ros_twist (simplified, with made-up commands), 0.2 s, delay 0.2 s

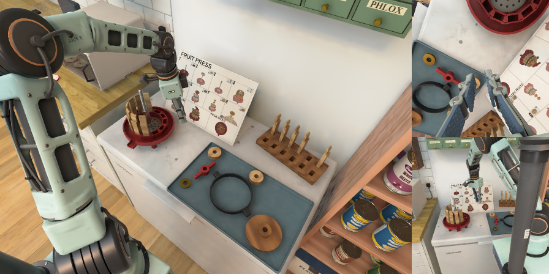R 514 145 200, 11 -12 -99, 77 64 0, 21. Base. Camera 27 -236 815, 55 32 -77, 51 -86 1

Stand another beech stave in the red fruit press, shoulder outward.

twist: {linear: {x: 0.091, y: -0.255, z: -0.012}, angular: {x: -0.06, y: -0.06, z: 0.30}}
gripper: {position: 0.021}
cmd_vel: {linear: {x: 0.000, y: 0.000}, angular: {z: 0.00}}
